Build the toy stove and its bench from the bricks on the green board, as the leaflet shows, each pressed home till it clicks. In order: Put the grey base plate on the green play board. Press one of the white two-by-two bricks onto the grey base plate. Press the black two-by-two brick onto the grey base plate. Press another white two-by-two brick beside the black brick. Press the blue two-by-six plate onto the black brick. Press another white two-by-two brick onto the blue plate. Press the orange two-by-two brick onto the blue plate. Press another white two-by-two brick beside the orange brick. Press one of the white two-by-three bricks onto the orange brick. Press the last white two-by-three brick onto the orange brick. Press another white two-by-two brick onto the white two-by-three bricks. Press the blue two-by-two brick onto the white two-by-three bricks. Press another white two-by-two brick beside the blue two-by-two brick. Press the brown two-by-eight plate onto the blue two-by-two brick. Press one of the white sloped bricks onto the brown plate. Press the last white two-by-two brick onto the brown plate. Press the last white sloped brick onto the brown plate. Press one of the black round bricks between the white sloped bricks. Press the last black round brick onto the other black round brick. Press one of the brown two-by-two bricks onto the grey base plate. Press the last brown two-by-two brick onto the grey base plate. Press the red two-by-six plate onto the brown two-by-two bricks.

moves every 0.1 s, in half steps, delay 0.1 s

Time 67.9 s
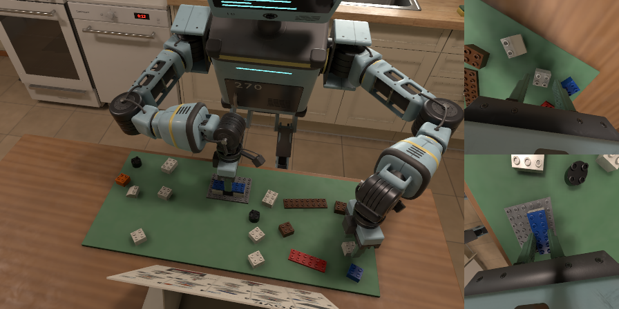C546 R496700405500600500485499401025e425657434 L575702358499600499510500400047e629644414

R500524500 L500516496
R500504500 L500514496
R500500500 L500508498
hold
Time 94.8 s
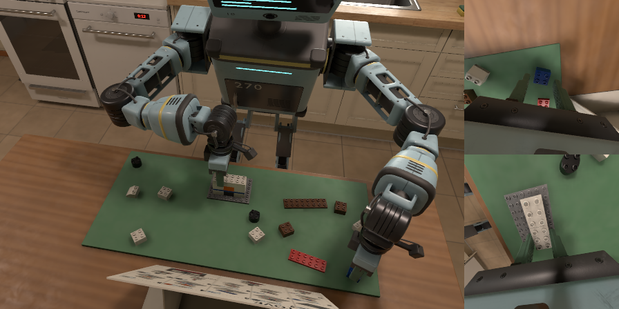C546 R490695406500600500485500401031e420650436 L575701341499600500448499415047e614643408

hold
R500498500
hold
hold
hold
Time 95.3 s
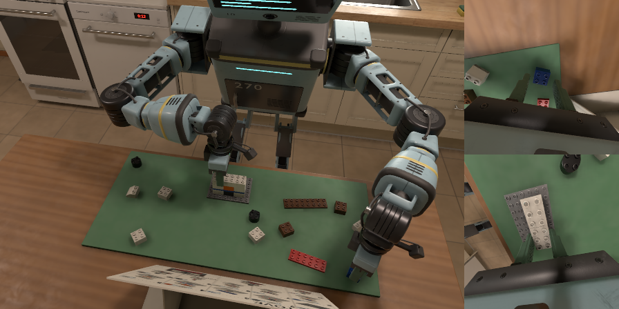C546 R490695406500600500485500401031e420650436 L575701341499600500448499415047e614643408

R500500500500500500516
hold
hold
hold
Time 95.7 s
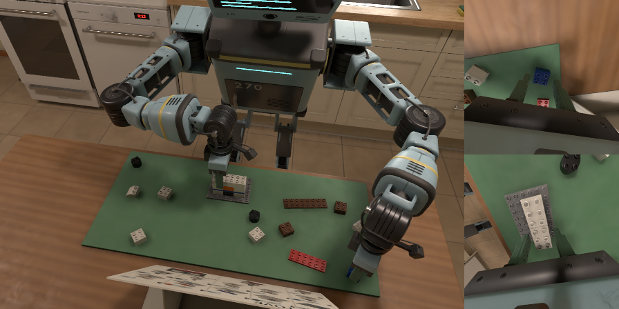C546 R490695406500600500485500401047e420650436 L575701341499600500448499415047e614643408

R500490500
R500474500
R505464493500504500500
R511464485500510500500
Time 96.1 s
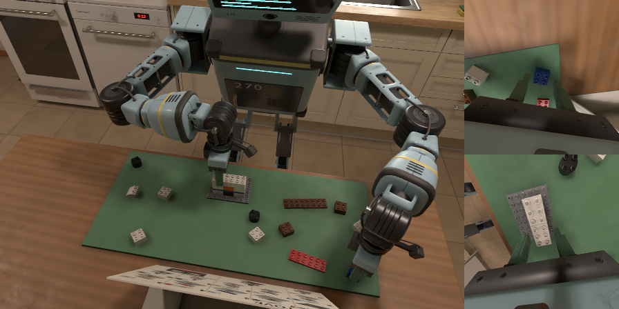C546 R490691406500600500485500401047e420649435 L575701341499600500448499415047e614643408

R521472468500520500500
R535488445500530500500
R547508427500538500500
R555526417500544500500
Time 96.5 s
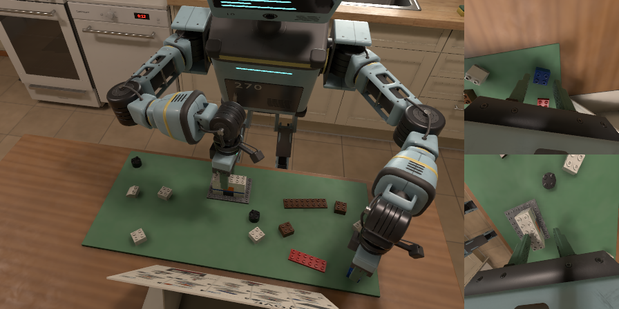C546 R496686396500600501467501405047e427645432 L575701341499600500448499415047e614643408

R556538414500548500500
R556546414498552500500
R553548421498546500500e589510484
R544544432498538500500e583504488
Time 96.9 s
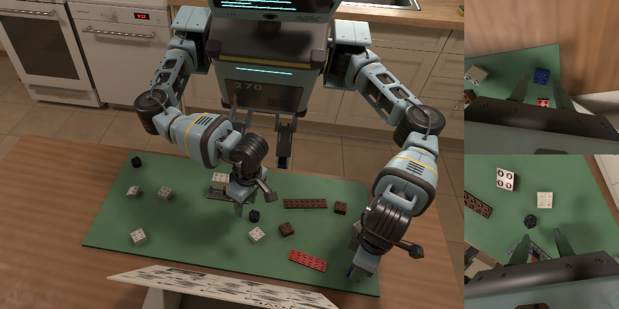C546 R509695378500600501436501423047e445648425 L575701341499600500448499415047e614643408

R533534445498528500500
R523524464498518500500
R514514479498510500500
R505506491
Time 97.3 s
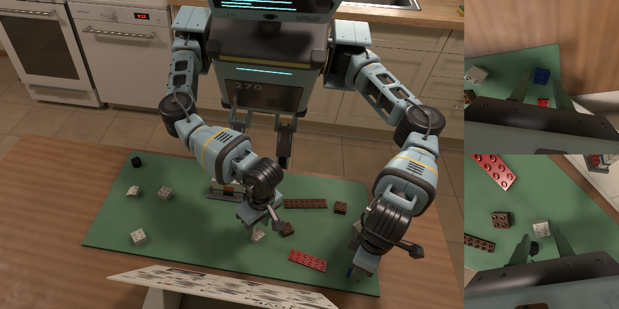C546 R515701368500600501423500437047e461648424 L575701341499600500448499415047e615643408

hold
hold
hold
R500512500
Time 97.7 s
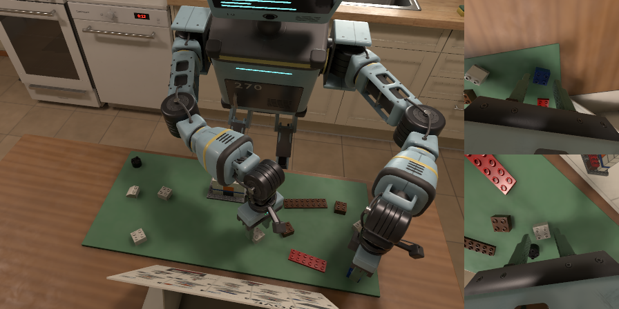C546 R516702367500600500422500437047e463649424 L575701341499600500448499415047e614643408

R500522498
R500526498
R500522500
hold
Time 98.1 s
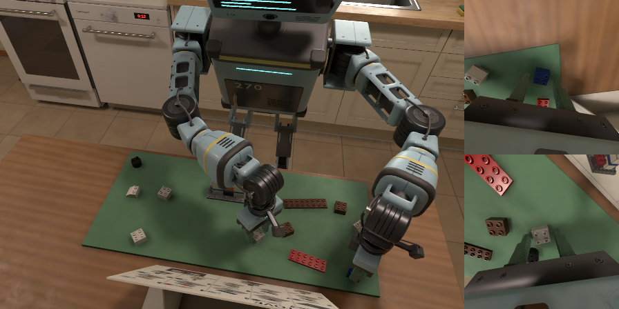C546 R515706367500600500422500437047e463651424 L575701341499600500448499415047e615643408

hold
R500500500500500500469
hold
hold
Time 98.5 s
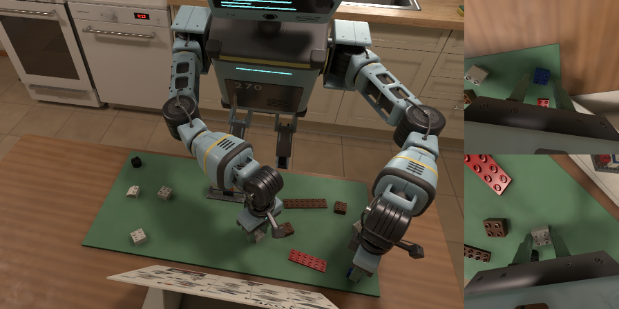C546 R515707367500600500422500437031e463652424 L575701341499600500448499415047e615643408

hold
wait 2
R500482502500494500500
R497462508500484500500
R490444525500474500500
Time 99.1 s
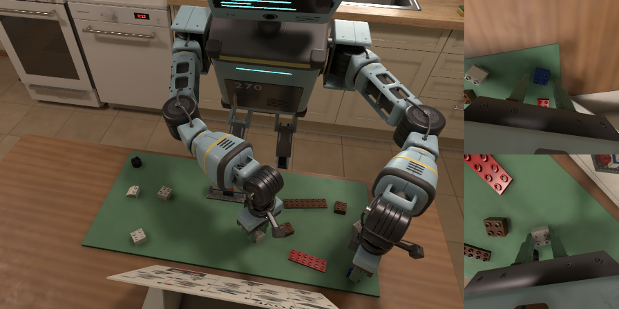C546 R516706367500600500423500436031e463651424 L575701341499600500448499415047e615643408

R486436545500464500500
R478438570500454500500e426474505
R472446591502446500500e419478510
R467454603502442500500e417486516
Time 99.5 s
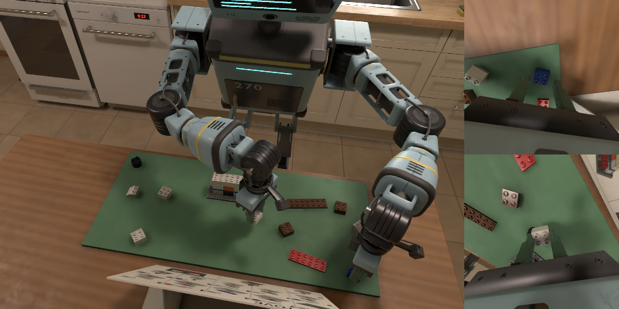C546 R513693377500600499443499418031e452646424 L575701341499600500448499415047e614643408

R466462610502444500500e421492519
R471478595502456500500e437486518
R478494568502470502500e457480514
R489504537502484502500e479484508
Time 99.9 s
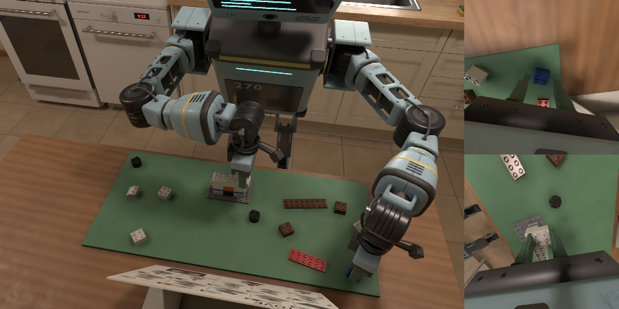C546 R506685399500600499479499402031e435643428 L575701341499600500448499415047e614644408

R497514514
hold
hold
R500500500
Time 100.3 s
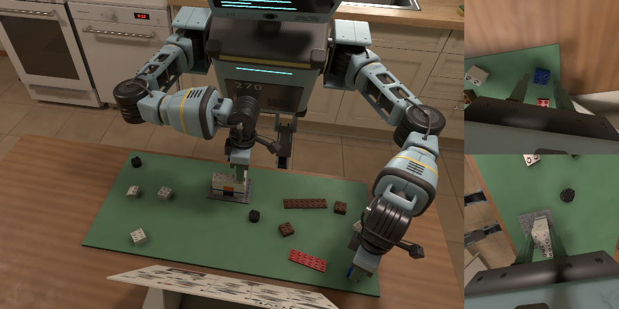C546 R504686404499600500486500401031e432641429 L575701341499600500448499415047e614643408

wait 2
R500504500
R500506500
R500508500
R500508500
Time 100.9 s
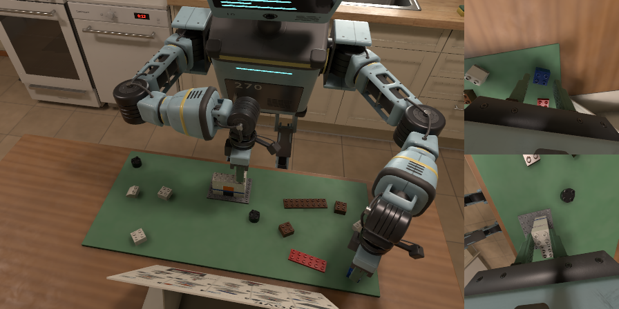C546 R504687404499600500486500401031e432642429 L575701341499600500448499415047e614643408

R500508500 L500502500
R500508500 L500506500
R500512500 L502510500
R500518500 L502514500
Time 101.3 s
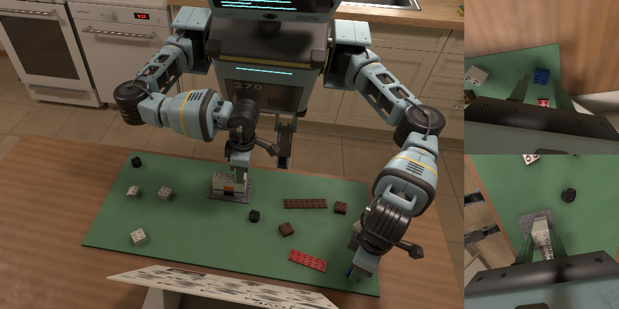C546 R504689404499600500486500401031e432643429 L575701341499600500448499415047e614644408

R500524500 L500516500
R500526500 L500516500
R500518500 L500516498502502500500
R500506500 L500514498
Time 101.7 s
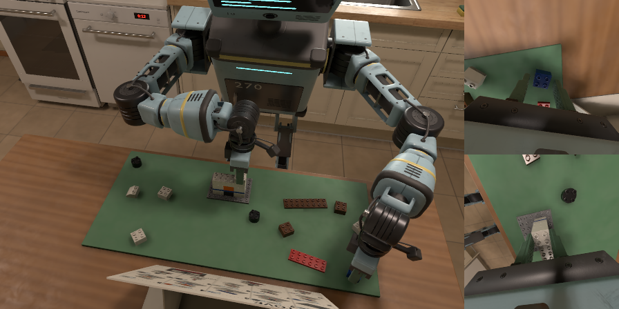C546 R504689404500600500486499401031e432644429 L575704341499600499448499415047e614645408

R500504500 L500508498500500500500
R500502500
L500500500
L498500500500500500469
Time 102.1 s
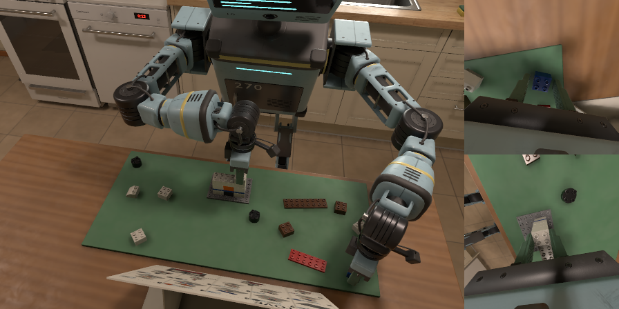C546 R504689404500600500486500401031e432644429 L575706341499600500448499415047e614646408

hold
L500500500
hold
hold
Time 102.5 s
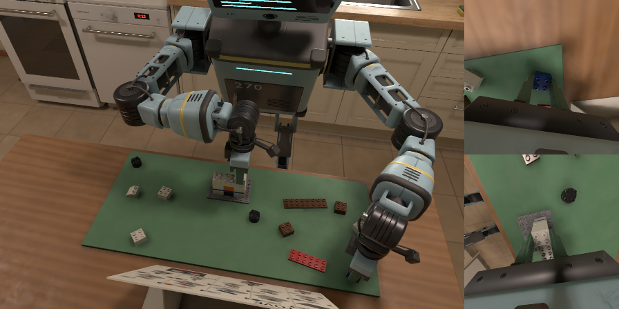C546 R504689404500600500486500401031e432644429 L575706341499600500448499415031e614646408

hold
R500502500502500500516 L498492500
L492484505500498500500
L472474523500496500500
R500498500 L446468543500492500500
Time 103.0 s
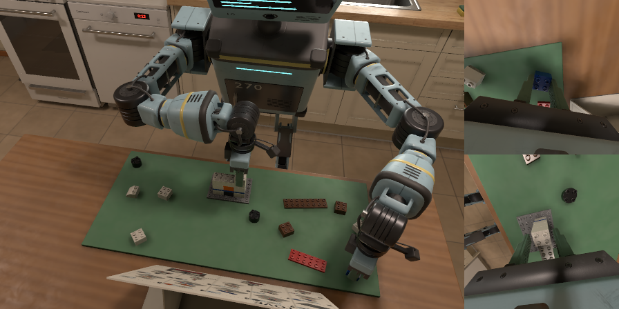C546 R504690404500600501486500401047e432644429 L573704342499600500449499414031e614645408

R500482500 L425462557500490500500
R496468498500502500500 L412462566502488500500
R487466493500506500500 L408464571502488500500
R472474484500510500500 L408466573500488500500
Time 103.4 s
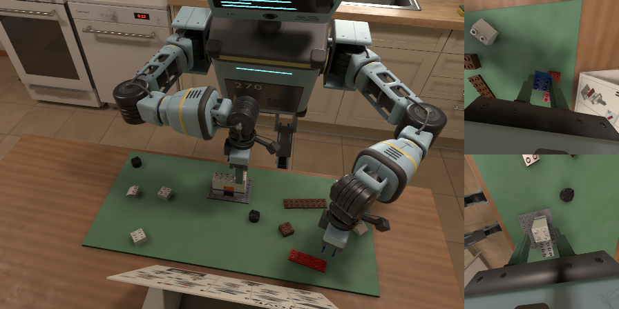C546 R503685403500600501485501401047e432642429 L556696355499600500455500410031e614642408

R445494469500516500500 L408466573500486500500e469478491
R420514455500524500500 L408468571502486500500e457476488
R405526447500532500500e446506527 L406468571502486500500
R402528443500536500500 L408470571500486500500
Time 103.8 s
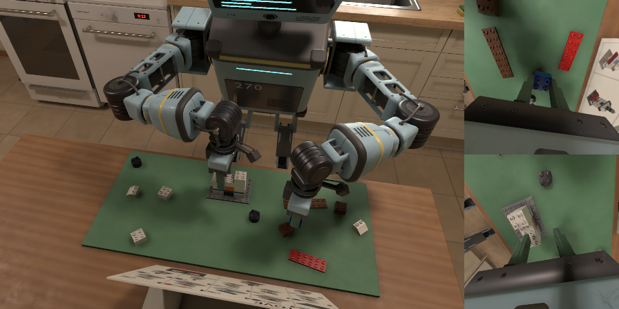C546 R492684397500600501473501404047e425642432 L539689369500600500463500407031e607637406

R400530443498538500500 L406468573500486502500
R398534443500540500500 L406472573500486502500
R398530443500540500500 L406476573500486500500
R398530443498538502500 L406482573500486500500
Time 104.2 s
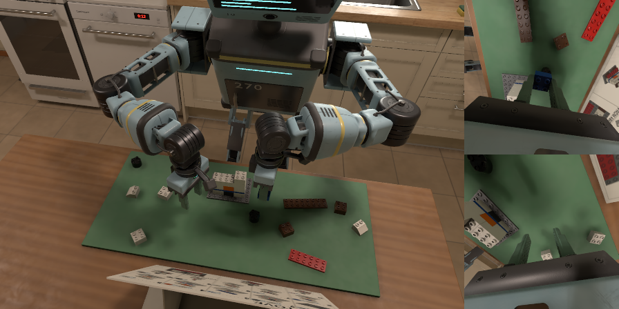C546 R471691384500600501447501415047e415644438 L519682386499600500473500404031e594634404

R398532443498536502500e487504509 L406490573500488500500
R400530443500536500500 L414500566502490500500
R411524448500530500500 L440514548502492502500
R428522456498522500500 L468524525500496502500
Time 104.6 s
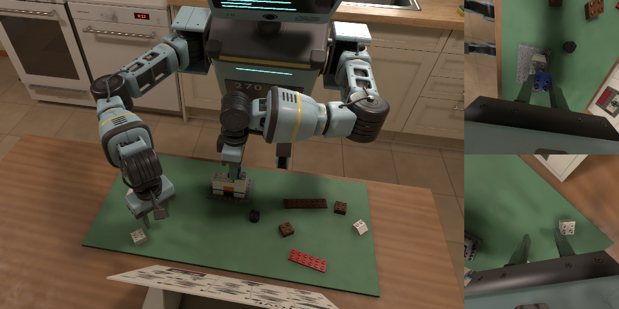C546 R448698372500600501425501434047e413646440 L498680401500600501482501402031e575632404

R451516468498516500500 L489524509
R470510481498510500500 L496520502
R485504491 L500512500
hold
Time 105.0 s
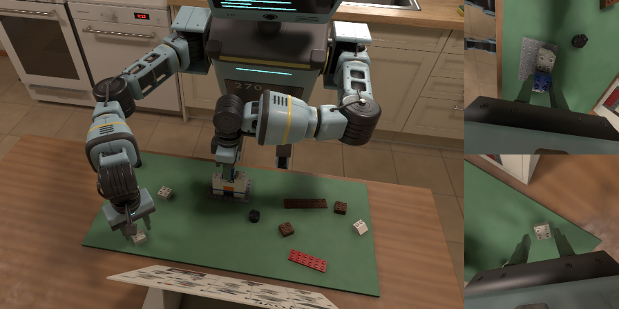C546 R436702364501600500417501445047e414647439 L494685405499600501484501401031e572634405

R500500500500500502500
hold
hold
L502504500
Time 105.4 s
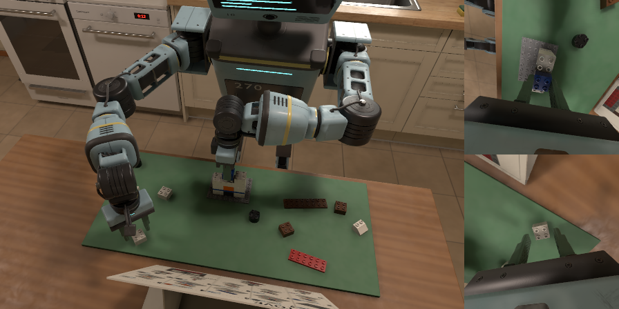C546 R435702364500600500416500445047e414647439 L494685405499600501484501401031e572635404

L504506502500498500500
L504508502
L504508500
R502504500 L502508500
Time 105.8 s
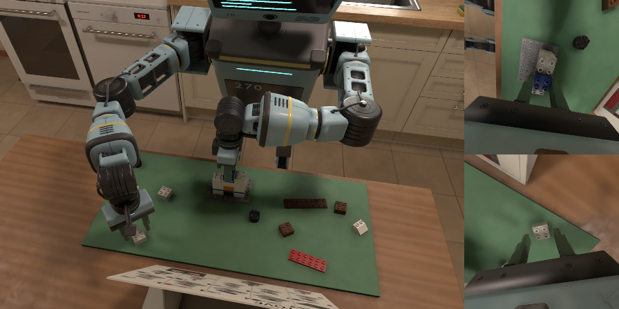C546 R435702364500600500417500445047e414647439 L495687405499600501485501401031e572635404

R502508500 L500508500
R500512500 L500512500
R500512500 L500518500
R500514500 L500526500
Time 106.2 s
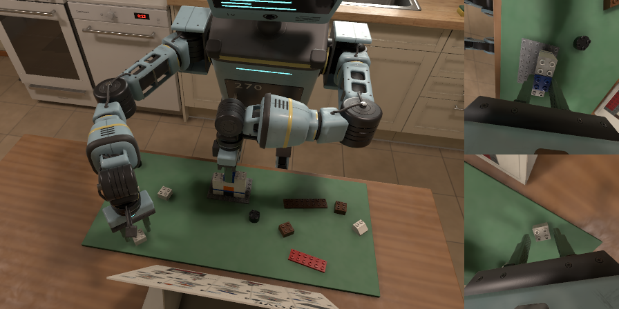C546 R436703365500600500417500445047e415648439 L495688405499600501485500401031e573636404

R500516498 L500526500
R500516498 L500516500
R500514498 L500506500
L500502500
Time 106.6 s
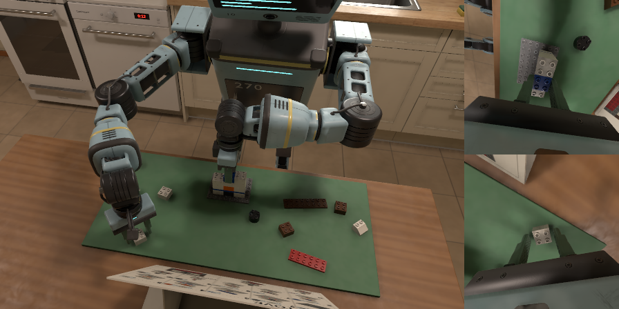C546 R436707365500600500417500445047e415650439 L495689405499600500485500401031e573636404

hold
R500498500500500500469
hold
hold
